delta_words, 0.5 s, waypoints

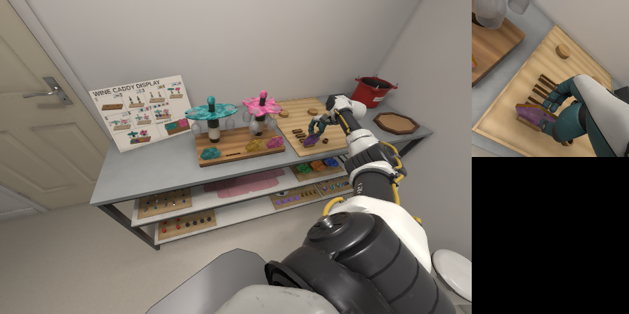R 418 531 654, 0 100 0, -27 0 96, 18, tips 15 30 124, 24 64 126, 6 63 125, -10 40 66, -22 40 59. Base. Head -35 45. Camera 622, 2 74 67, 100 -3 0

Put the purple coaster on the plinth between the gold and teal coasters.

R down 2 tipaway 0 close 11t500505500i500493500m500493500r500500500l500500500 B500500500
